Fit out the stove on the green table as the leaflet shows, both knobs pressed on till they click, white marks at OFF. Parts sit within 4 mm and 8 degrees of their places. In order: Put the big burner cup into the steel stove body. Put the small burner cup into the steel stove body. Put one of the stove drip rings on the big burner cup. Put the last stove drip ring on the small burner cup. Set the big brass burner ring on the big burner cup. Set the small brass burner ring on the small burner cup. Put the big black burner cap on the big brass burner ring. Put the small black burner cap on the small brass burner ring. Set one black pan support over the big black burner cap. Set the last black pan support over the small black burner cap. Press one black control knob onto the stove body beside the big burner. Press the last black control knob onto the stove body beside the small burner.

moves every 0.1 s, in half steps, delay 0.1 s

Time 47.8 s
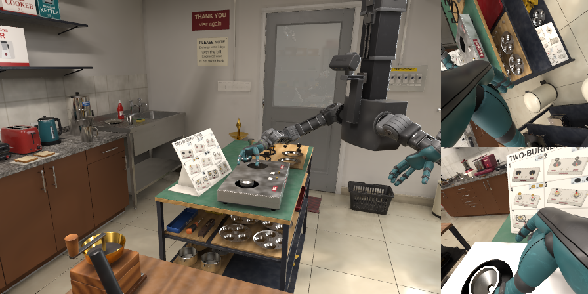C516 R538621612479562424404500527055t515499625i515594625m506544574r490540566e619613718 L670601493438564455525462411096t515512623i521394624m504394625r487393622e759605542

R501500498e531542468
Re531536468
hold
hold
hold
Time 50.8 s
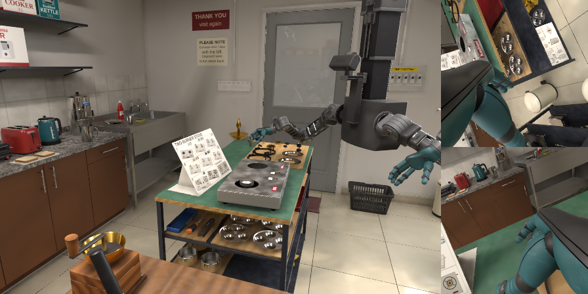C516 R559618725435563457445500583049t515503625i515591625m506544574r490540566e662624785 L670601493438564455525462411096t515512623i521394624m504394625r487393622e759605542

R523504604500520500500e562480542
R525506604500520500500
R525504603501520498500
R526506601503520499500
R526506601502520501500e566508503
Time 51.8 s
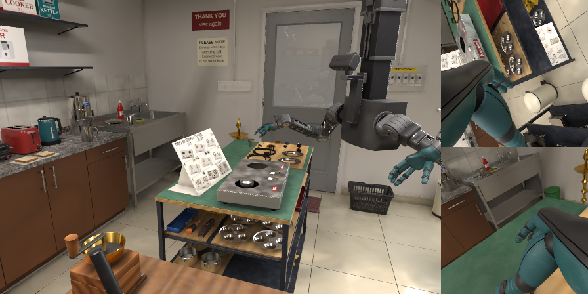C516 R572621778425564480475501597049t515503625i515591625m506544574r490540566e693624792 L670601493438564455525462411096t515512623i521394624m504394625r487393622e759605542

R528512601500520500500e537508490
R525512603500520500500e532506492
R525514603501520498500e526504491
R524514602501520498500e520504494
R524514600500520500500e516502494
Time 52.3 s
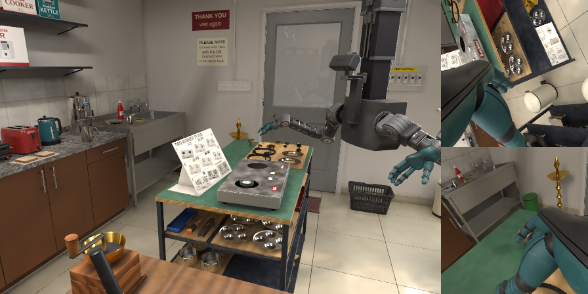C516 R579624806423564494493500600049t515503625i515591625m506544574r490540566e703626789 L670601493438564455525462411096t515512623i521394624m504394625r487393622e759605542

R524516602502520501500e511502496
R523516599502520501500e505500498
R519518591500518500500e502500501
R517516581500516500500e497498501
R512512562500512500500
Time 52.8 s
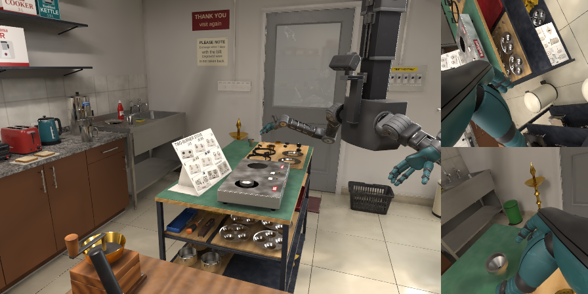C516 R585629834424564508511501599049t515503625i515591625m506544574r490540566e705626788 L670601493438564455525462411096t515512623i521394624m504394625r487393622e759605542

R509508541501508498500
R505504519
R501500507502502501500
hold
hold
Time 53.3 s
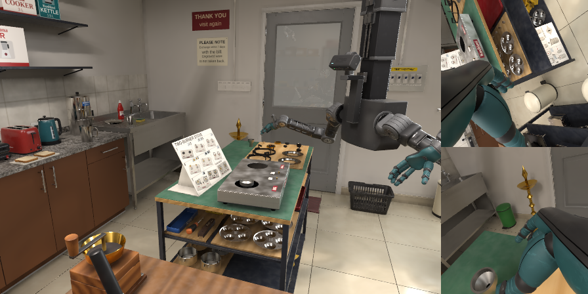C516 R587630840424564511515500599049t515503625i515591625m506544574r490540566e705626788 L670601493438564455525462411096t515512623i521394624m504394625r487393622e759605542

R487508499
R475518498
R460526496
R451534496e461498509
R450536496e458496510
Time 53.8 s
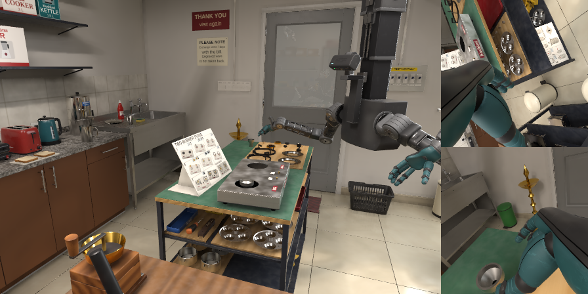C516 R580634840424564511515500599049t515503625i515591625m506544574r490540566e701627788 L670601493438564455525462411096t515512623i521394624m504394625r487393622e759605542

R453532497e460498507
R463526499
R474522500
R480518500
R481518503
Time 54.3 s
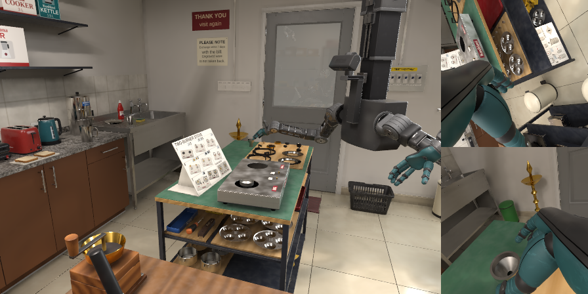C516 R570642839424564511515500599049t515503625i515591625m506544574r490540566e692627790 L670601493438564455525462411096t515512623i521394624m504394625r487393622e759605542

R481516503
R484514502
R491508500
hold
hold
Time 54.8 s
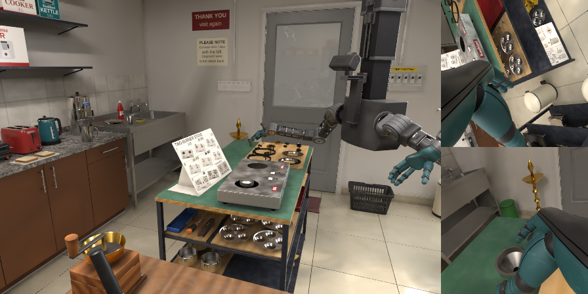C516 R566645840424564511515500599049t515503625i515591625m506544574r490540566e688627789 L670601493438564455525462411096t515512623i521394624m504394625r487393622e759605542

hold
Rt500511500i500489500
R500502500
Rt500510500i500489500
Rt500509500i500488500
Rt500500499i500499500
Rt500504499i500495499m500500499
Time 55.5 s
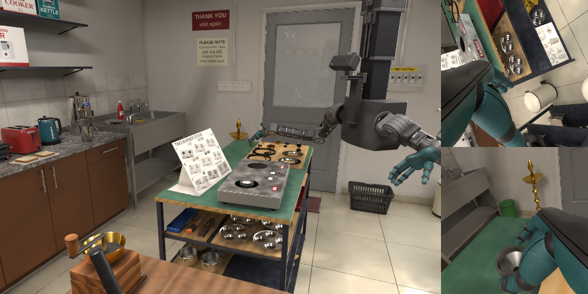C516 R566645840424564511515500599033t515513625i515579626m506544574r490540566e688627789 L670601493438564455525462411096t515512623i521394624m504394625r487393622e759605542

R500500500t501511498i501489498m500500497r500500497
Rt501517498i502483497
Rm500500497r500500497
Rt501519498i502482497m500500497r500500497
R500490500m500500497
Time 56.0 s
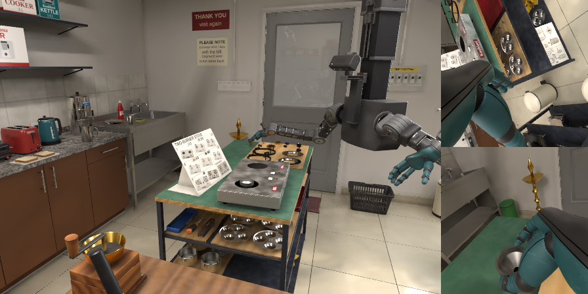C516 R566645840424564511515500599032t515514624i515578625m506544571r490540562e688627789 L670601493438564455525462411096t515512623i521394624m504394625r487393622e759605542

R500472500m500500497r500500497e498488510
R498454499m500500497r500501497e498482514
R500440496e496482514
R501440478498494499500m500500497r500501498e502486512
R501450452498488499500e510492507
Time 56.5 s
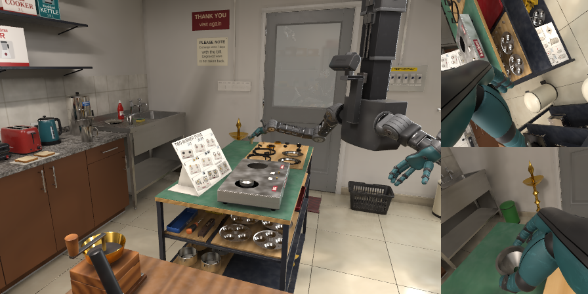C516 R567635839424564511514500599032t515514624i515578625m506544566r490541558e688624792 L670601493438564455525462411096t515512623i521394624m504394625r487393622e759605542

R502460429500482500500t502518497m500501497r500501498e517498501
R502468409500476500500e520502498
R502474400500474500500e520502498
R501478398500472500500e518502499
R500480395500472500500e513500499
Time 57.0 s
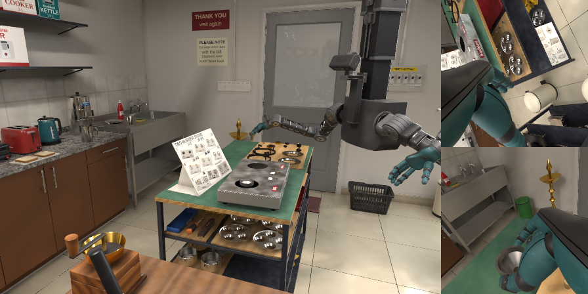C516 R567626819423564498498500600032t515514624i515578625m506545563r490542556e692624792 L670601493438564455525462411096t515512623i521394624m504394625r487393622e759605542

R500482395498472499500e508500501
R499484397498472499500e504496502
R497486396500472500500e501496503
R497486396500472500500e496494505
R495488395498472499500e488492508
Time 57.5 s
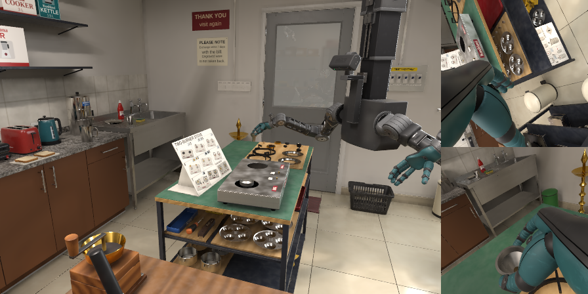C516 R567621788427564477470500595032t515514624i515578625m506545563r490542556e693623793 L670601493438564455525462411096t515512623i521394624m504394625r487393622e759605542

R495488395500472500500e483490508
R493488395500472500500e476488509
R492490397498472499500e470486509
R491490396498472499500e463484510
R489490395500472500500e457480510
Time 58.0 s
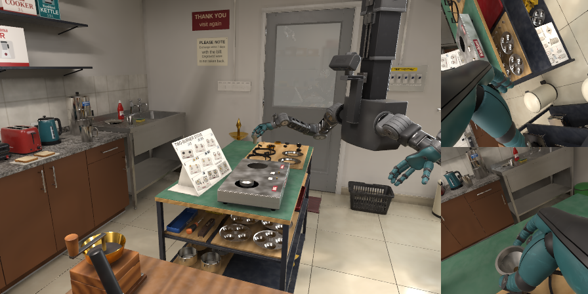C516 R565619759435565460447501585032t515514624i515578625m506545563r490542556e686619795 L670601493438564455525461411096t515512623i521394624m504394625r487393622e759605542

R489490395499472502500e450476509
R489490395497474501500e447474507
R491492396500474500500e440476502
R495492395500472500500e442478499
R502496394498472499500e447488492
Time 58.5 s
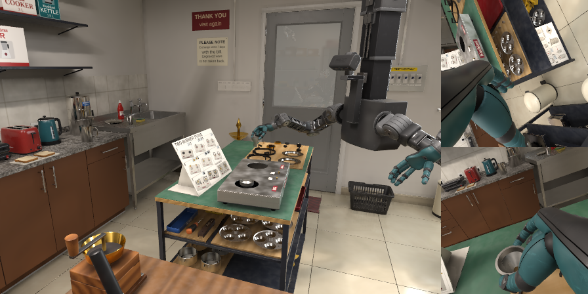C516 R563616734445564447430500572032t515514624i515578625m506545563r490542556e674614796 L670601493438564455525461411096t515512623i521394624m504394625r487393622e759605542

R510498396498472499500e451500483
R515498395500472500500e455514474
R520500399500474500500e459522469
R522502409500476500500e465522470
R520504428498480499500
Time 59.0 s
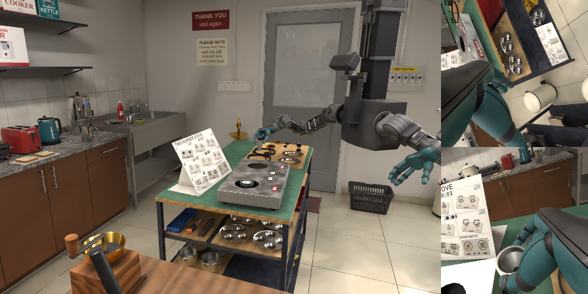C516 R566616705460565435415500552032t515514624i515578625m506545563r490542556e661615791 L670601493438564455525461411096t515512623i521394624m504394625r487393622e759605542

R515502450498486499500
R511502470500492500500
R506500487
R501500498499498502500
hold
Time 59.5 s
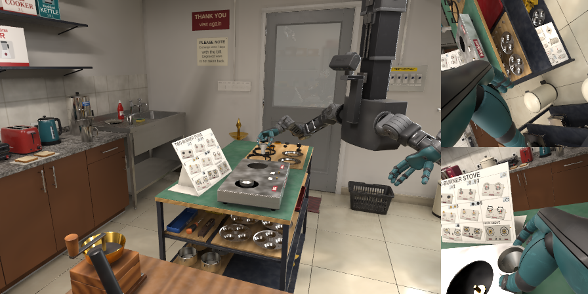C516 R570616693468565431409500542032t515514624i515578625m506545563r490542556e657619786 L670601493438564455525461411096t515512623i521394624m504394625r487393622e759605542

hold
hold
R496502485
R488504467
R480508446
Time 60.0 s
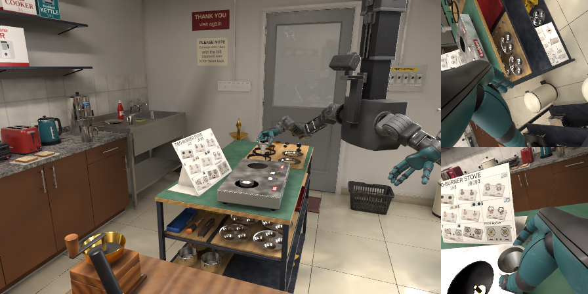C516 R569617692468564430409500542032t515514624i515578625m506545563r490542556e656620785 L670601493438564455525462411096t515512623i521394624m504394625r487393622e759605542

R474510430
R470512417e447532421
R468512412e449526417
R469512415e456522416
R473514421e467516425
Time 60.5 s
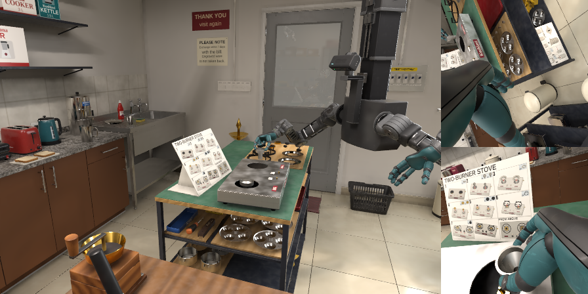C516 R562620673468564430409500542032t515514624i515578625m506545563r490542556e644628767 L670601493438564455525461411096t515512623i521394624m504394625r487393622e759605542

R483528445
R491540470
R498546490
R501540498
R499532502
